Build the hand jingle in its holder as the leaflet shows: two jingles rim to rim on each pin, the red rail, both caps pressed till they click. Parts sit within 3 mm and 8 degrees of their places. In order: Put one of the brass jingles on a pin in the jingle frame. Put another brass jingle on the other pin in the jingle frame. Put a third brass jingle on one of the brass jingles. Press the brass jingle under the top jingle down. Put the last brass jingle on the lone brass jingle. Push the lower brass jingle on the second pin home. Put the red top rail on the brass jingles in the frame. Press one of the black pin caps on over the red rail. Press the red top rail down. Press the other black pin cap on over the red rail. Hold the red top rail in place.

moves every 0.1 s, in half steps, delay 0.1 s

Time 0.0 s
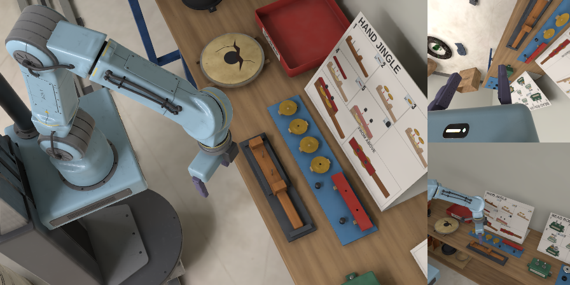C563 R477785379508599492555502584072e402703408

hold
R504506507500490500500
R511514520498474501500
R522528541494448502500
R533542563490422501500
R541552575488408502500
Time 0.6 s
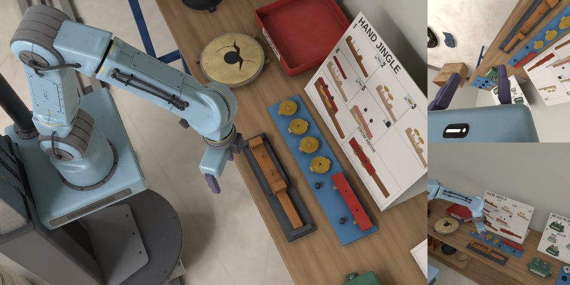C563 R480790385510599492529505596072e404704408

R542556579488404502500
R543560581486404502500
R543560581484404501495
R542560579484404501500
R542560579484404503493
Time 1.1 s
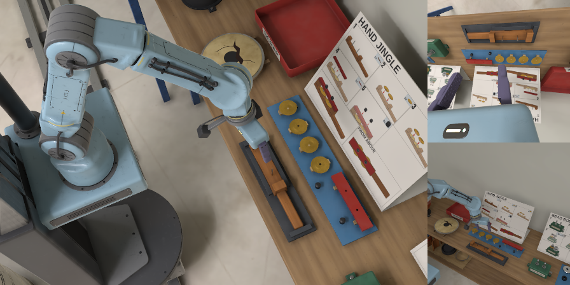C563 R492805406516598490443517580067e416707410

R542562579482404504500
R542564579480404502495
R542564577479406500500
R541566573480406502500
R541568573478406503500
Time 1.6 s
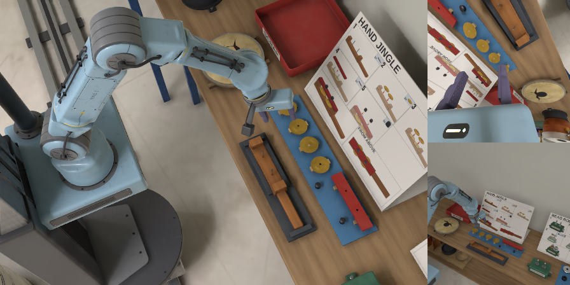C563 R503823427522597490402522500058e433716414

R540568571475408502500
R537572568473406502500
R533580563473406502500
R529576551476418504500
R520560536482438502500
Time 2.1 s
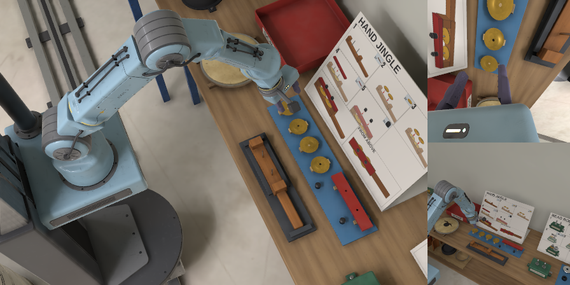C563 R513843446527596489439508421058e451731423

R513540521487458500500
R506522511494476500500
R503508503496490501500
R500502500498496501500
R500500500
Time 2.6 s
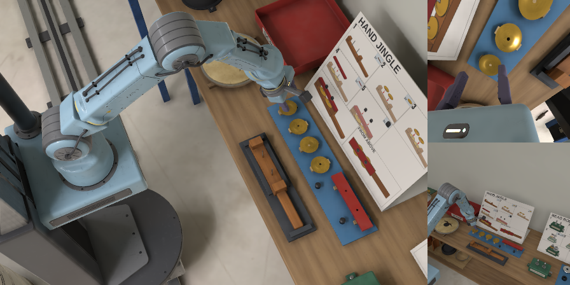C563 R516851450529595488464500407058e458739428

hold
hold
hold
R499514498
R497526497
R496534495
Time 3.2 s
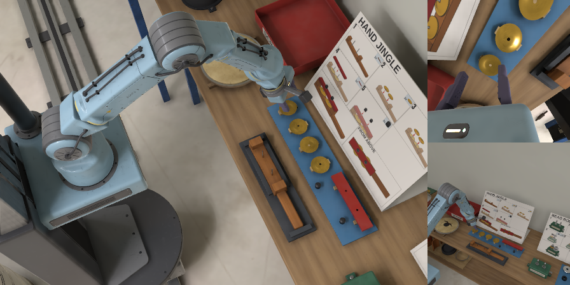C563 R516852449530595488464500407058e458739428

R497532497
R497528499
R498520501
R500508500
hold
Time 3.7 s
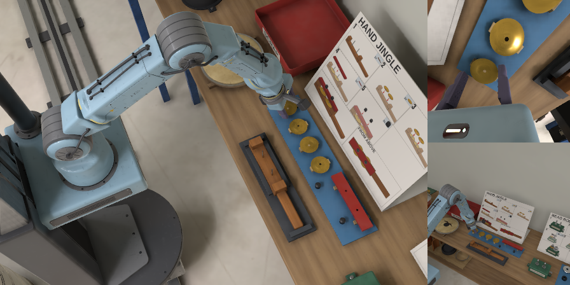C563 R515859449530595488464500407058e461743431

hold
R500500500500500500489
hold
hold
hold
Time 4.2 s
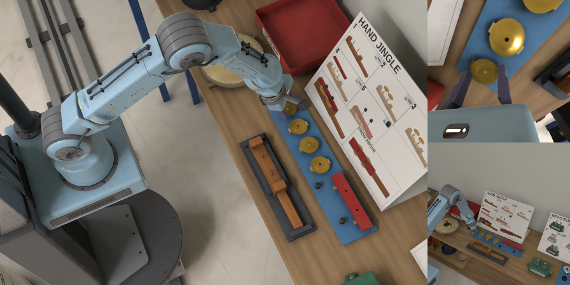C563 R515860449530595488464500407049e461743431

hold
R500500500500500500497
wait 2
R497486497
R493466492
R485442480502502499500
R473430462500506500500
R456444441500516500500
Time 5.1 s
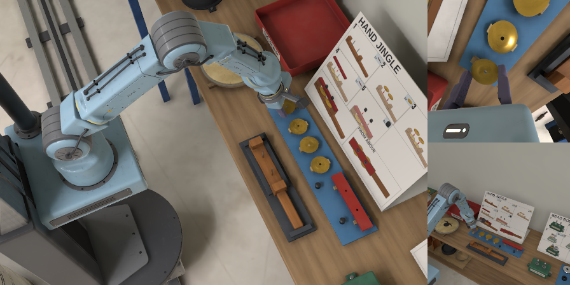C563 R513853447530595489464500407049e457738428

R444470426500528500500
R440490419500530500500e466466480
R440498419500530500500e473474481
R447502429501526502500e478480490
R461502450501518502500e484486497
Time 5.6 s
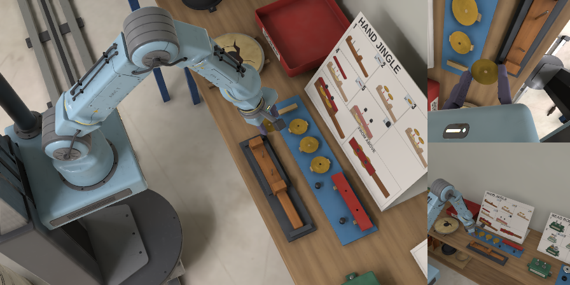C563 R499845427527595482443501418049e446726422

R475502468498510501500e491492499
R489500485498506501500e497496499
R496500495
hold
hold
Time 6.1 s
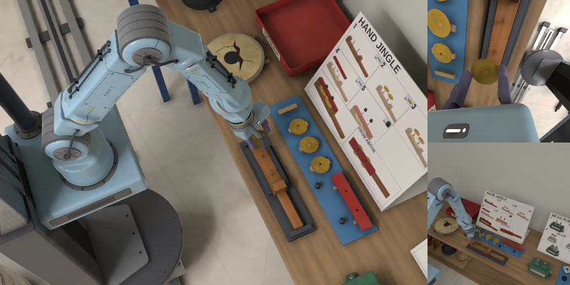C563 R492845419524595479435500424049e444724421

hold
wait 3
R505502482
R508504466
R508508466
R507508475
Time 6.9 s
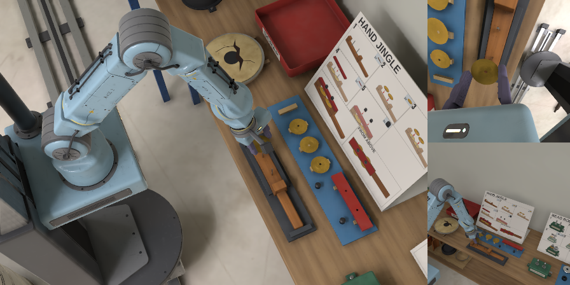C563 R493846414524595479435500424049e445724419

R504508486
R500510494
R500510500
R501512502
R500522500
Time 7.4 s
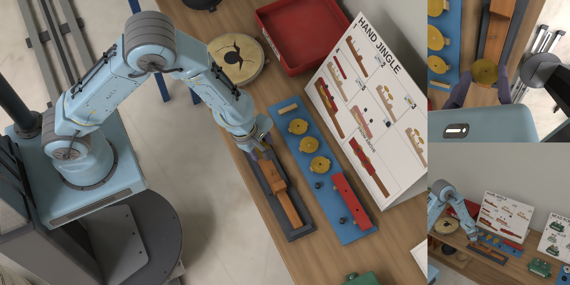C563 R494848412524595479436500423049e447726419

R498532501
R499538503
R500536500
R500526500
R500514500
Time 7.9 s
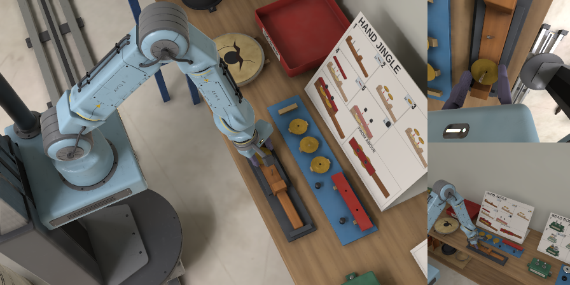C563 R494857412524595479436500424049e452732429

hold
hold
hold
hold
R501500502500500500508
hold
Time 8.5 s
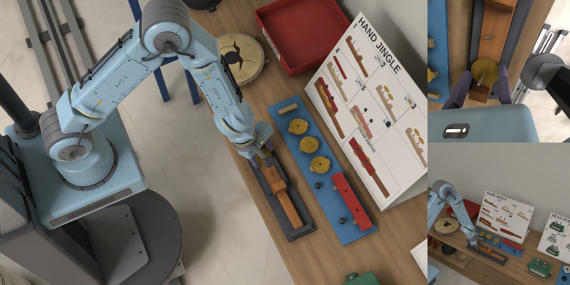C563 R494858412524595479436500424049e453734434

hold
hold
hold
hold
R499488498
R503474497500498500500
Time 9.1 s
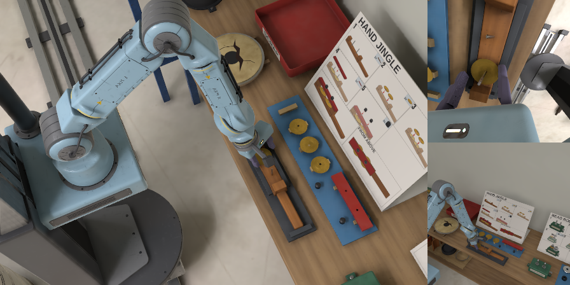C563 R494858412524595479436500423057e453734434

R532472502500490500500
R565480513500482500500
R586488518500476500500
R590492519500474500500
R593496520499474498500
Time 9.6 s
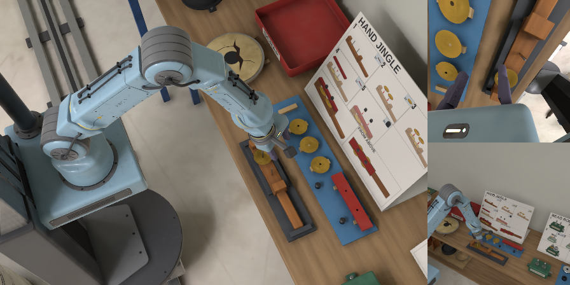C563 R508852415527595483447500415057e454733415

R588500518501474497500
R568506516501478497500
R545510509500486500500
R525510507500492500500
R511506503
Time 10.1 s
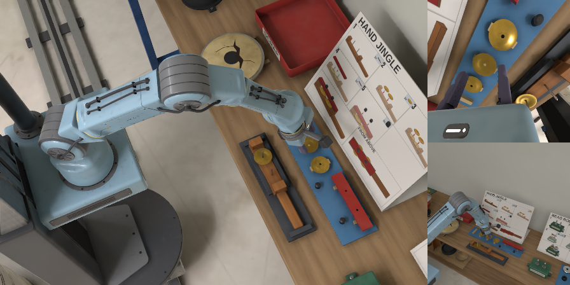C563 R527853419530595488464500407057e461742405

hold
R500500500
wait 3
R500510500
R501518502
R503522501
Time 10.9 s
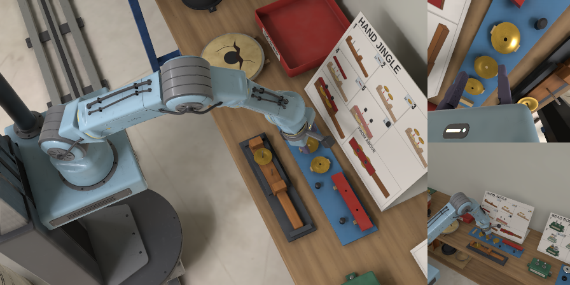C563 R527855419530595489464500407057e463744405

R501520502
R501518502
R501514502
R500508500
hold
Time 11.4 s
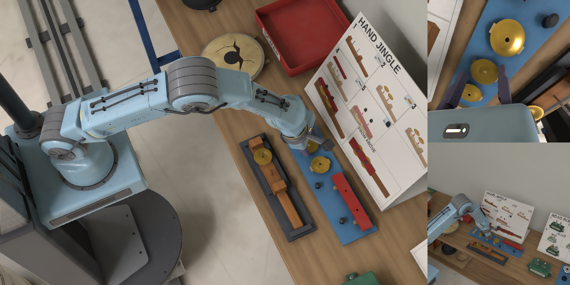C563 R528860419530595489464500407057e465747407

hold
R499500498500498500490
hold
hold
hold
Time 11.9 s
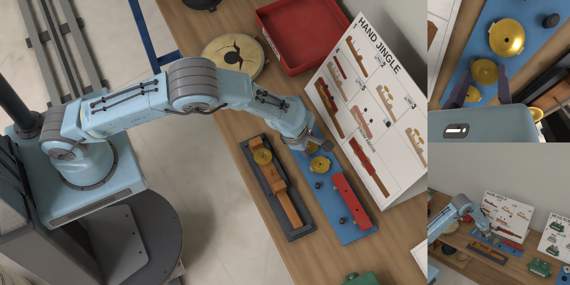C563 R528860419530595489465500406049e465747407

R500500500500500500497
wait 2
R497486499
R492468496
R478448490500502500500
R463436485500504500500
R446446476500516500500
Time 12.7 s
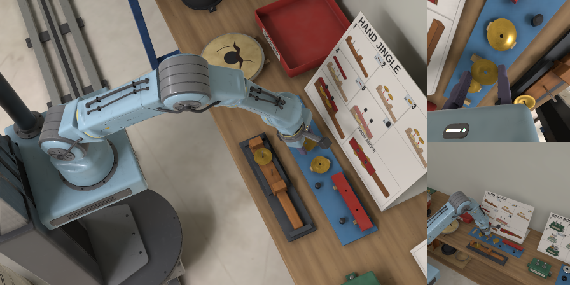C563 R524852417530595489464500407049e461742405

R431468468500528500500
R421488463500532500500
R416496460501532502500
R428502467501526502500
R448502477498520501500
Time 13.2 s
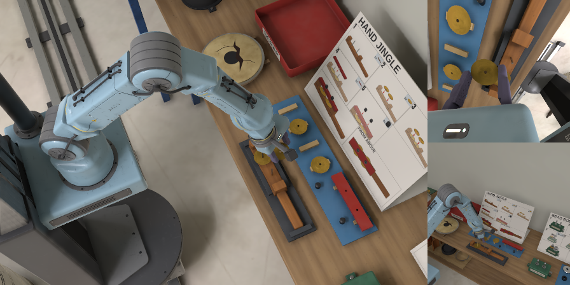C563 R504845408527595482442501419049e449728409

R470502486498512501500
R485502492
R494500496500502500500
R498500501
hold
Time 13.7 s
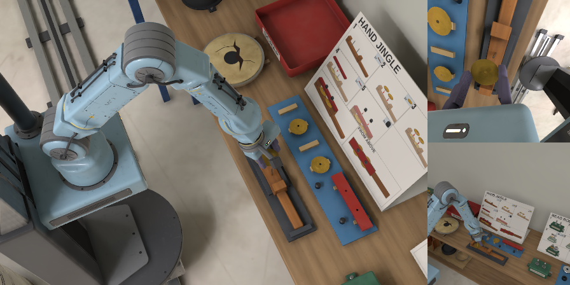C563 R498846405525594479436500423049e447726412

hold
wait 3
R503500484
R507502468
R505504465
R505506475
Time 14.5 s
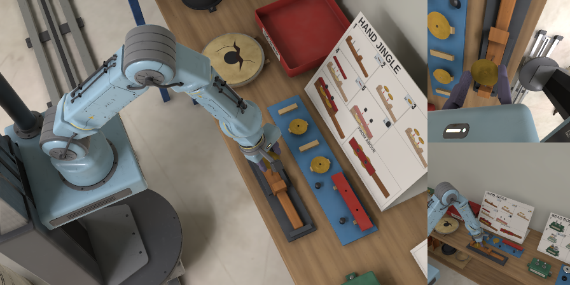C563 R499846402525595479436500423049e447726410

R504508486
R503510495
R500510500
R499512503
R498522501
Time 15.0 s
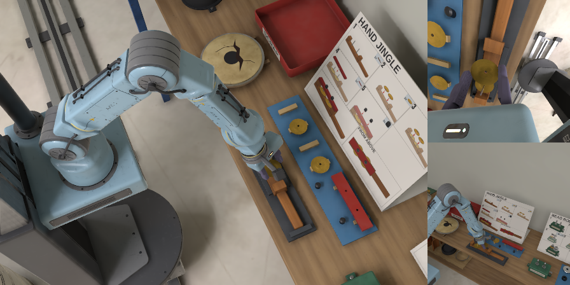C563 R500848398525594479436500423049e449728409

R500532500e521522514
R500536500e526526521
R500536500501500502500e524526536
R499526503e518522536
R500514500e510512524
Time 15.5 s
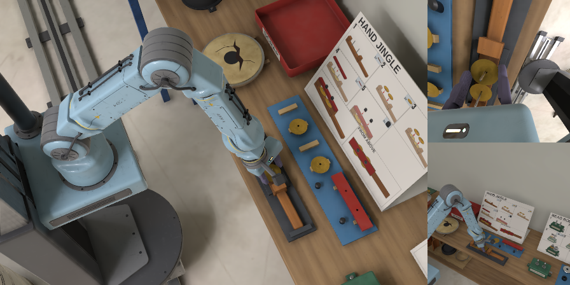C563 R500856398525595479436500423049e455733415

R499504498e504504511
Re502502506
R500500500e501500502
Re500500500
Re500500500
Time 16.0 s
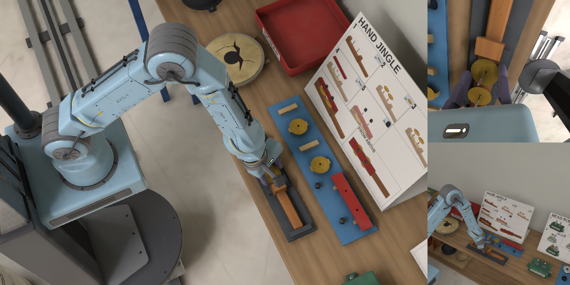C563 R500858398525595479436500423049e456735418

Re500500500
Re500500500
R500500500500500500508
hold
hold
hold
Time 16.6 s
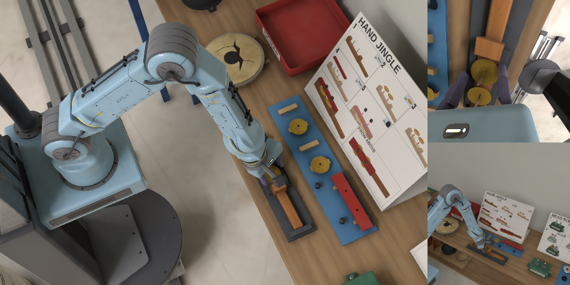C563 R500858398525595479436500423057e456735418

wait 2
R499486498
R500468500
R507448508499498498500
R517440528499492498500
R532466555500486500500
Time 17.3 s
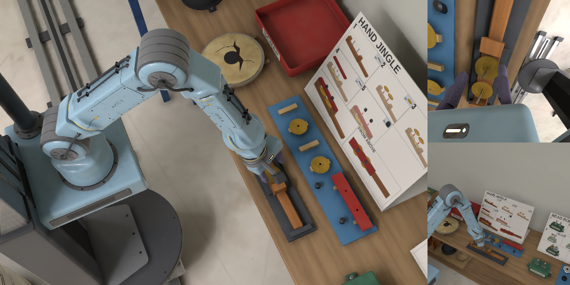C563 R500852399525595479436500423057e451730411

R546498576501480502500
R553516586501476502500
R553518586500476500500
R552520584500478500500
R550522583502478499500
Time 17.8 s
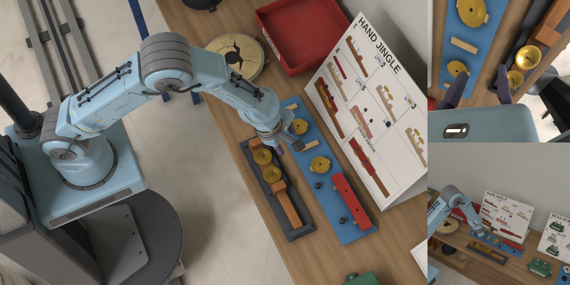C563 R512850418528595484451500413057e455733412

R537520564502482499500
R524516543499488498500
R514512525499492498500
R508508510
hold
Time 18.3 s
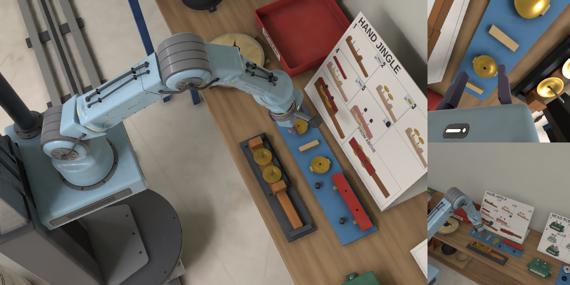C563 R521855433530595488465500406057e461741417

hold
hold
hold
hold
R500508500
R498516501
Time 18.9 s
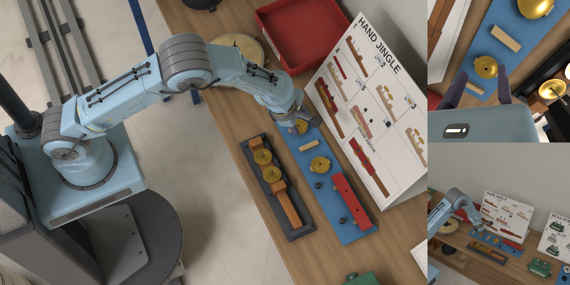C563 R521855434530595489465500406057e462742417

R499522503
R500520500
R500518500
R500514500
R500508500
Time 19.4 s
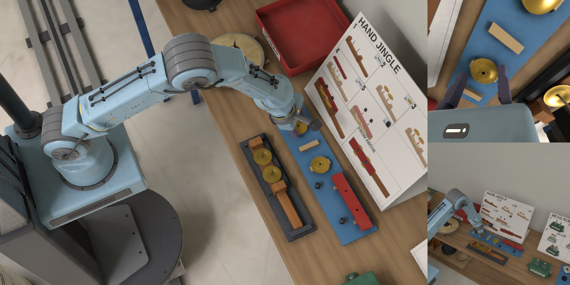C563 R521860434530595489465500406057e464745419

hold
R500500500
R500500500500500500490
hold
hold
hold
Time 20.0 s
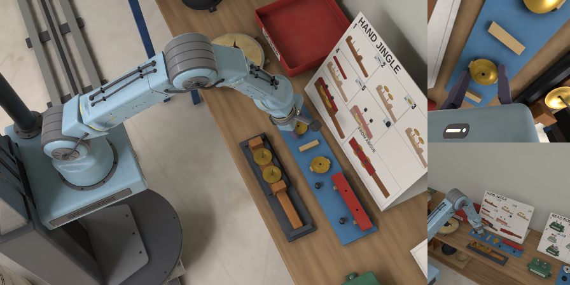C563 R521861434530595489465500406049e464745420

R500500500500500500497
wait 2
R497486499
R492470496
R480446490
R465434482500502500500
R448444471500514500500
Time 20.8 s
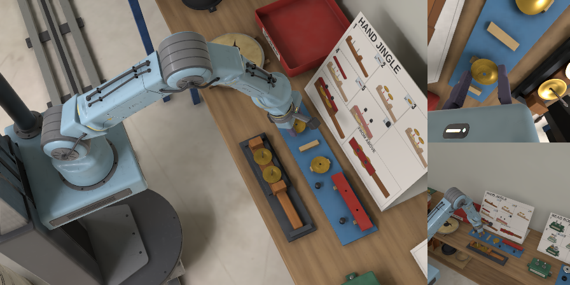C563 R519855433530595489465500406049e460740417

R434466465501528502500
R424486460501534502500
R419496457500532500500
R431502463500526500500
R450502474501520502500
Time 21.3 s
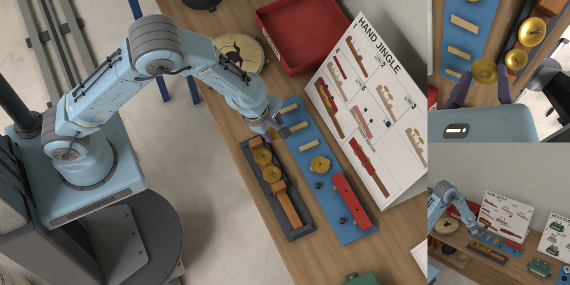C563 R501846423527595482444501417049e448727419

R469502483501512502500
R484500490498506501500
R493502498
hold
hold
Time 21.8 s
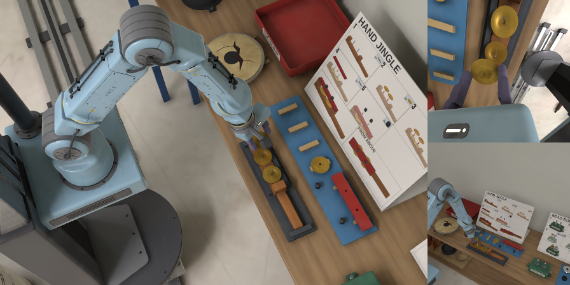C563 R493846419525595479436500423049e445725422

hold
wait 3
R503502482
R504506467
R506512467
R505514475
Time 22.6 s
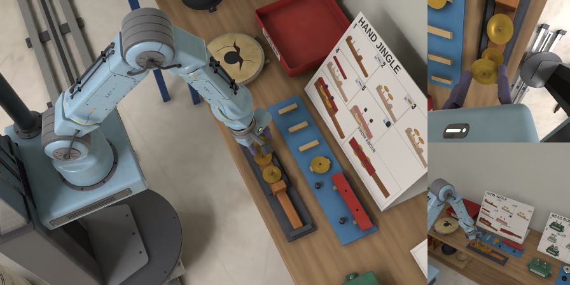C563 R494847414525595479436500423049e446725420

R502512487
R500510494
R500510500
R500512500e509508503
R500518500e511512509
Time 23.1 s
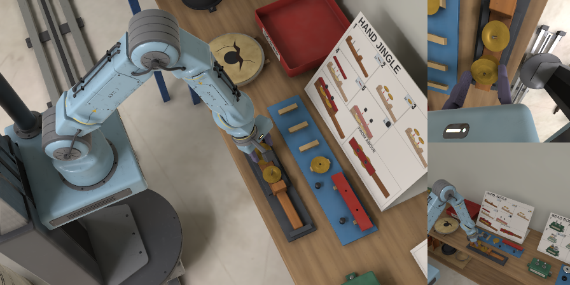C563 R494850412525595479436500423049e448727421

R500524500e514518523
R501526502e515520533
R500524500e514520536
R500518500
R498512501
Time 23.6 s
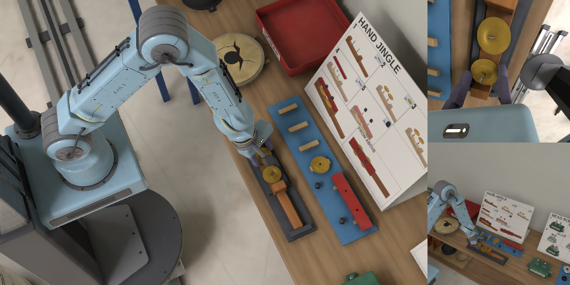C563 R494857412525595479436500423049e452732427

hold
hold
hold
R500502500501500502508
hold
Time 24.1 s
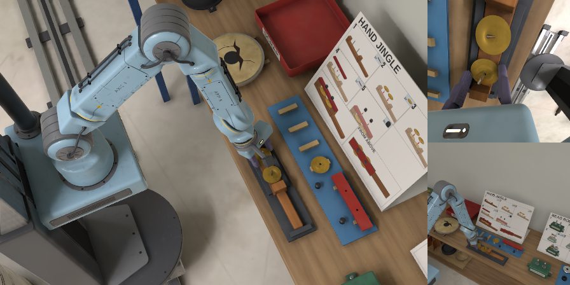C563 R494858412525595479436500423049e453733429

R500500500500500500500
hold
R500500500
hold
hold
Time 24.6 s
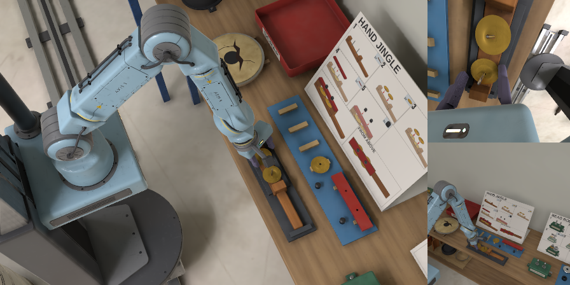C563 R494858412525595480436500423057e453733429

hold
R501486497
R511474494500498500500
R542478488499490498500
R573490485499482498500
R591494483500478500500
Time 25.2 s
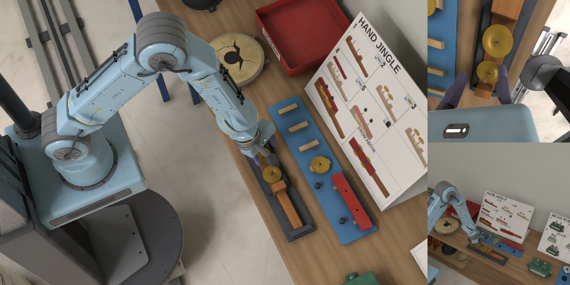C563 R498854411526595480439500421057e452731420

R599494481500476500500
R605496479499476498500
R601498480499476498500
R583504484499478498500
R561510488499484498500
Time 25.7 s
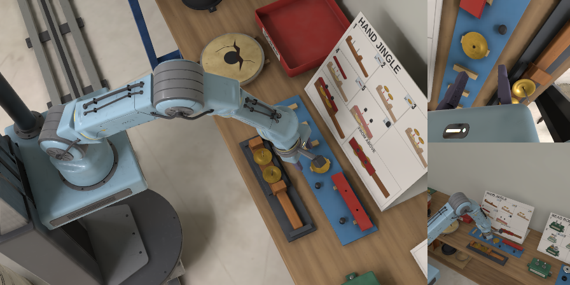C563 R524853405529595486457500410057e460741399

R536510495499490498500
R516508497500494500500
R506504500
hold
R500500500
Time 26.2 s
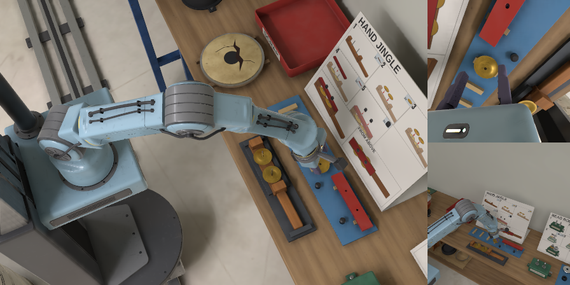C563 R534855404531595488465500406057e463748393

hold
hold
hold
R500510500
R499518503
R501522502
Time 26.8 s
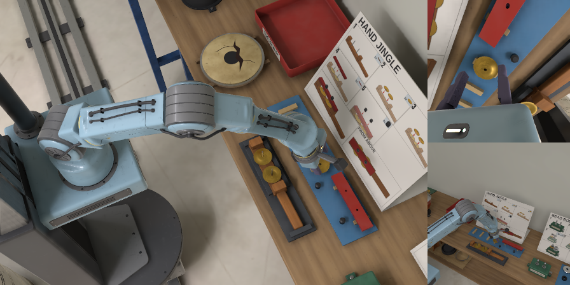C563 R534856404531594488465500406057e464749393

R501520502
R500518500
R500514500
R500508500
hold
